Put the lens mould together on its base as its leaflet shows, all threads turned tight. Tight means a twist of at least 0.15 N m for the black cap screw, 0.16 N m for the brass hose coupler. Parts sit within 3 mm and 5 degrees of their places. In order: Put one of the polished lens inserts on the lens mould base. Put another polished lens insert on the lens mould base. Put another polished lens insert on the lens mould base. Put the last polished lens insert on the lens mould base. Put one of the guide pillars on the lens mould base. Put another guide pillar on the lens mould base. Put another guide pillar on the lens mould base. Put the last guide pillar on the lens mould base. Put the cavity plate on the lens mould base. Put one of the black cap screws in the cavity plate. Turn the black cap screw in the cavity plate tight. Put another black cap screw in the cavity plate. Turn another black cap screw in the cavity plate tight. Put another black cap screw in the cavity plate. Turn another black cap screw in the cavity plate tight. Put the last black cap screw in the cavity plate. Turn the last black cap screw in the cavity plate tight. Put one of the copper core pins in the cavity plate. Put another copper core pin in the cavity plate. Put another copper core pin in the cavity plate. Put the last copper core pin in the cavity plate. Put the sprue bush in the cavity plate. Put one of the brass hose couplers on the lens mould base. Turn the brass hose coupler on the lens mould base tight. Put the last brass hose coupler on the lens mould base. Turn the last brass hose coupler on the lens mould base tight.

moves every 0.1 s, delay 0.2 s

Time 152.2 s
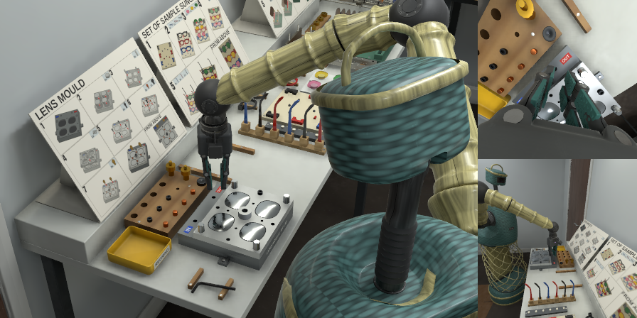C536 R482752577501600500599499516021e589636549

R455501500501453501500e461537510
R459503499500456501500e462535507
R468508499500466501500e467531505
R478515499501478501500e473530505
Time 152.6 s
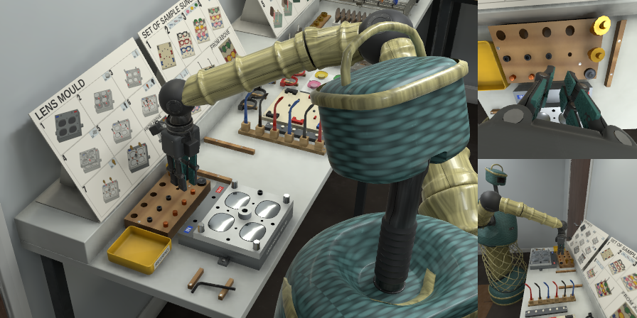C536 R462753577500600500565500576021e576648553

R488519499501489501500e480527505
R497520499
R500513499
hold
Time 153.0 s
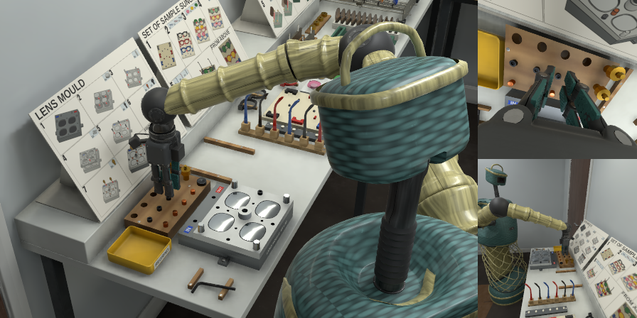C536 R454759577500600500541500591021e567656554

hold
R501500499
hold
hold
hold
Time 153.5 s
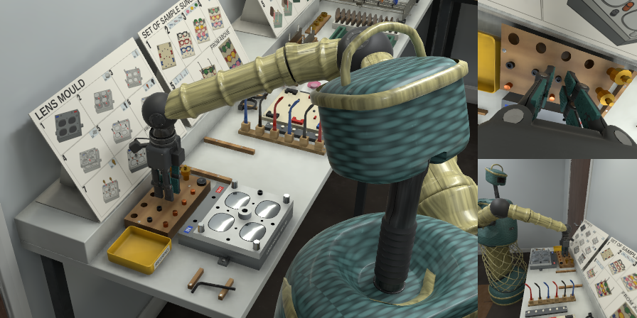C536 R454762577500600500541500591021e566657554

R501507499
R501513500500501499479
R501511500
hold
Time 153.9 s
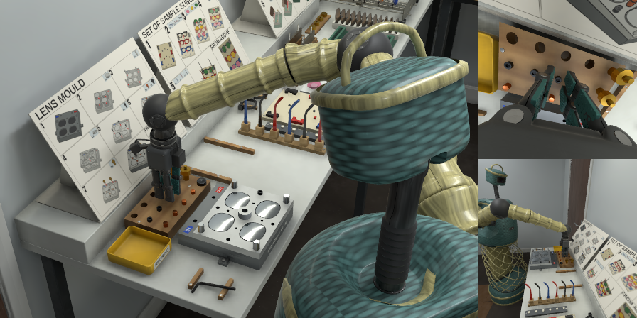C536 R454763577500600500541500591021e566658554

hold
hold
hold
R500488499
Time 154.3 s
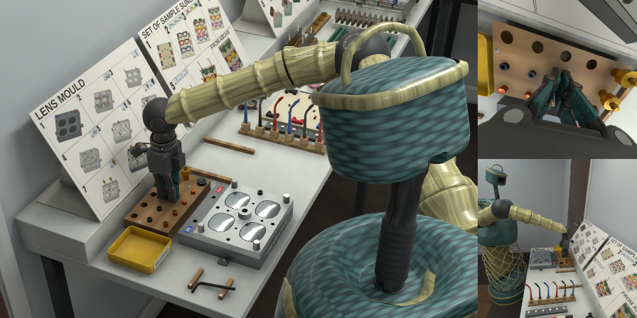C536 R454765577500600500542500591004e565659555

R500475499500497500500e499501500
R503467496500484500500e504500501
R507469492500469500500e508502503
R511478488500459500500e511506505
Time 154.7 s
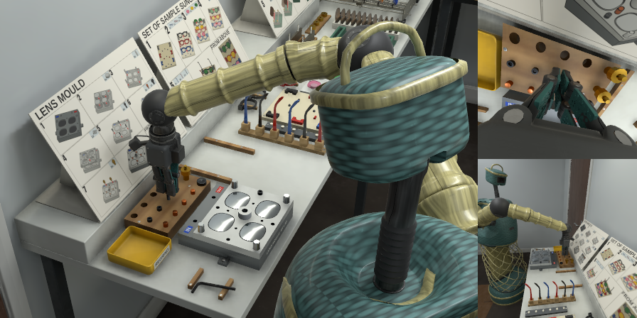C536 R454758577500600500537500593003e566657554

R514489484500454500500e513511507
R518497479500452500500e515514508
R520498477500451500500e516513508
R521498476500451499500e516514508
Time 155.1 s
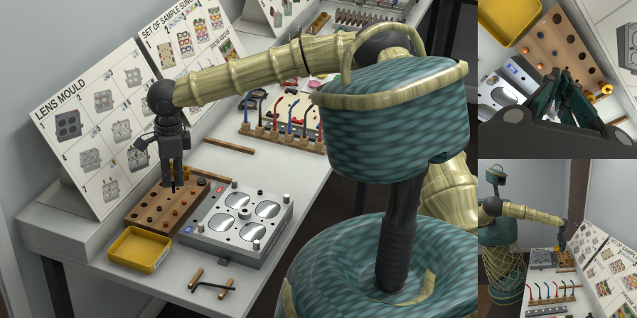C536 R459750572500600501476499597003e574655555

R521498475499451499500e517515508
R521499475499451499500e516514507
R521498476499451500500e515513506
R521498475500451500500e514512505
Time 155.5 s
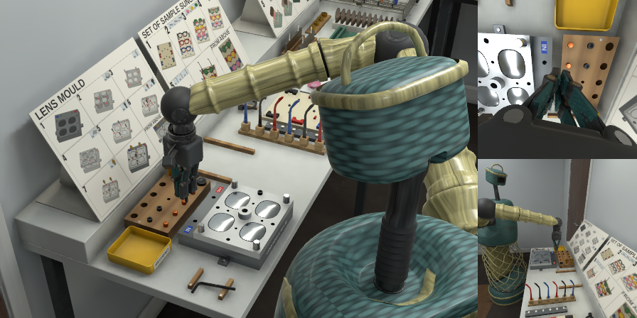C536 R468749562500600501417500556003e585657558

R521498475500451499500e514513505
R521499476500451499500e514514505
R521499476499451499500e514514505
R521499475499451499500e512512504
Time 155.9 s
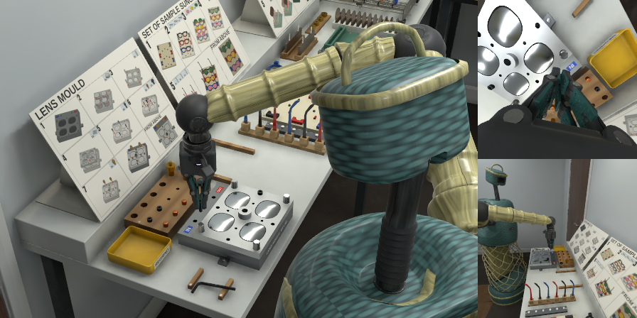C536 R477748552500600501401500485003e594659559

R521498475499451500500e514513504
R520498476499451500500e513514504
R519499478500453500500e511512503
R515501482500461499500e506510503
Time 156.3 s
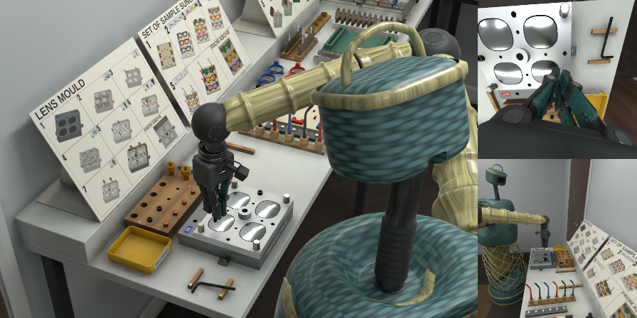C536 R486747542500600500436500423003e603662560

R511504486500471499500e503511503
R506511491499484499500e499513504
R504516495e496514504
R502512497
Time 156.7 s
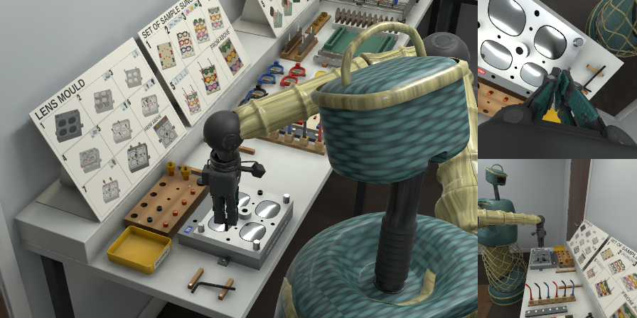C536 R492748535500600501484501401003e608664561

hold
hold
hold
hold
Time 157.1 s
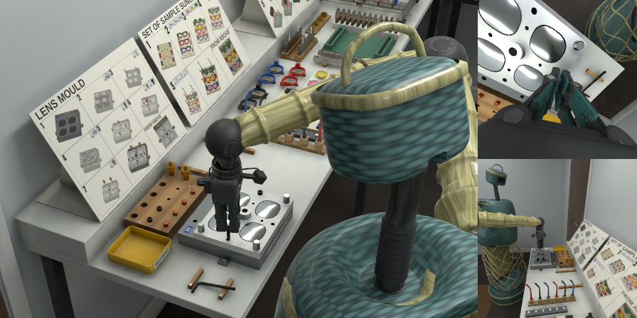C536 R493752534501600500485500401003e608667562

hold
R500500499
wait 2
R500503499
R500506499
R499508499
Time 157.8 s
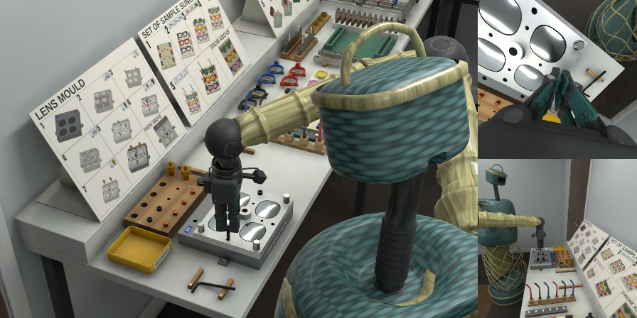C536 R493752534501600500485500401003e608667562

R500507499
R500504498
hold
hold
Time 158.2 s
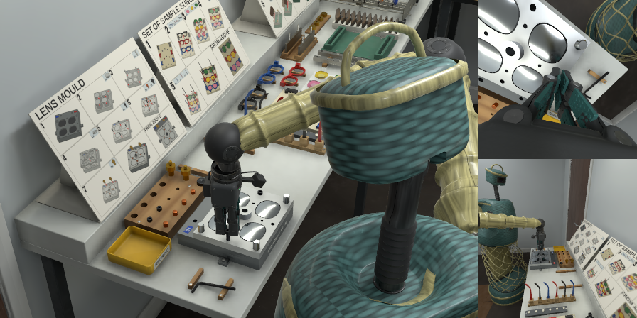C536 R493755534501600500485500401003e607668562

hold
R501505499
R501510499
R500511499
R500508499
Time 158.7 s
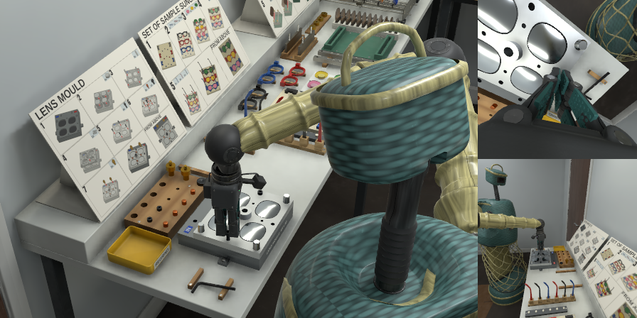C536 R493756534501600500485500401003e607668562

R500504499e497510503
hold
hold
hold
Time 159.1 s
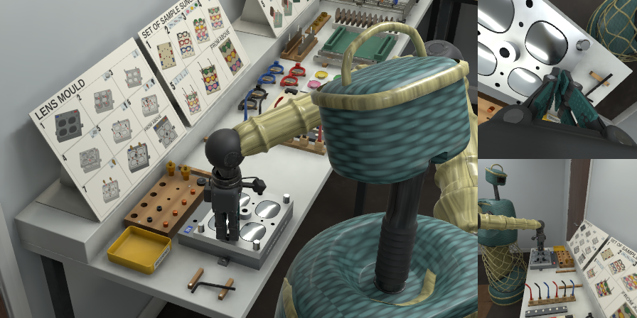C536 R493758534501600500485500401003e606669562

hold
R500503499501503501500
R500503499501521501500
R500503499500541500500e495503501
R500503499500550500500
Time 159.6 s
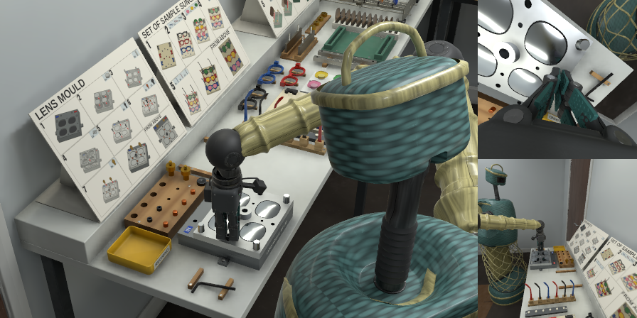C536 R493758534500600501480501402003e607670562

R500503499500552500500e493500500
R500503499500553500500
R500503499500553500500e494500500
R500503499500552500500
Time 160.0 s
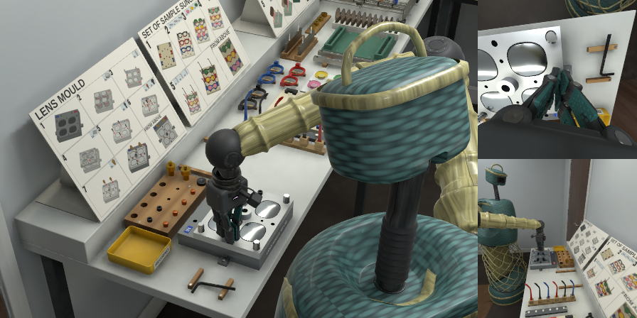C536 R493758534500600500419500441003e606667562

R500503499500552500500e493500500
R500503499500553500500e492500500
R500503499500553500500e493499500
R500503499500553500500e493499500
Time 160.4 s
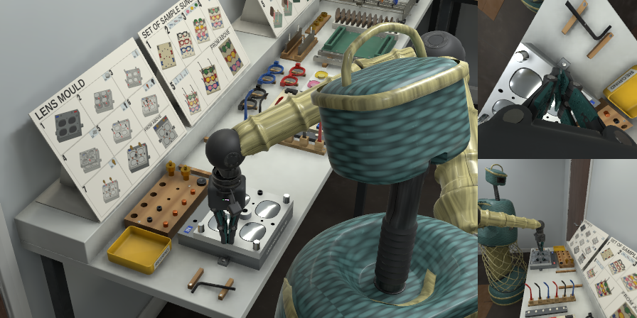C536 R493758534500600500401500514003e605664561

R500503499500552500500
R500503499501552500500e491496499
R500503499501553500500
R500503499500553500500e492497499
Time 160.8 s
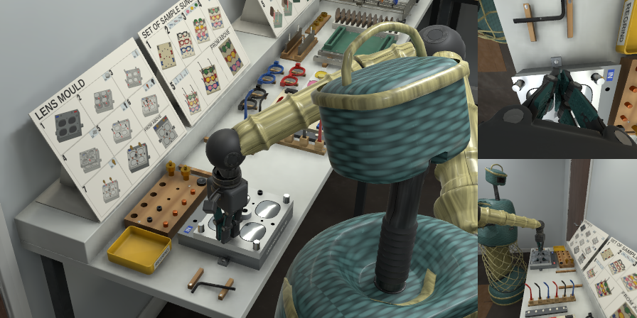C536 R493759534500600500439500579003e604660560

R500503499500553500500e493499500
R500503499500552500500
R500503499500552500500e490494498
R500503499500553500500e491497499
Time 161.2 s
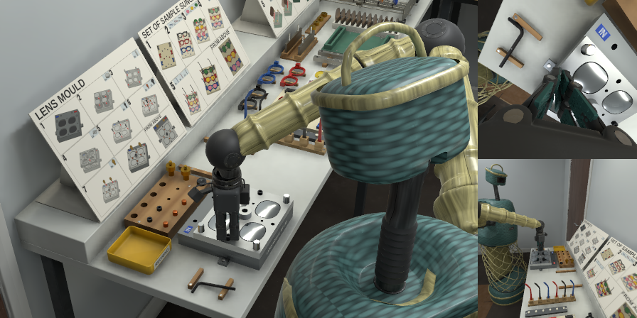C536 R493759534500600500513500599003e603655558

R500503499500553500500
R500503499500552500500e489493497
R500503499500552500500e490496498
R500503499500553500500e490496498
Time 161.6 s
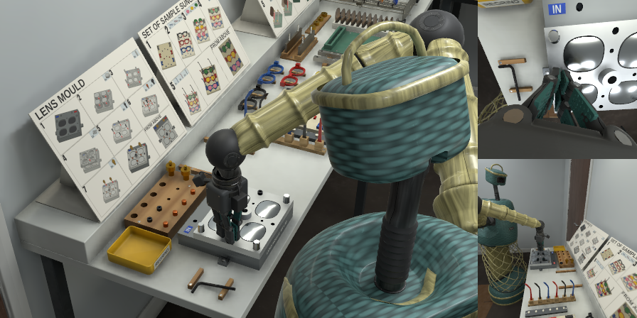C536 R493759534500600500578500562003e601650556

R500503499500553500500
R500503499501553500500e487492496
R499503499501552500500
R500503499500552500500e487492496
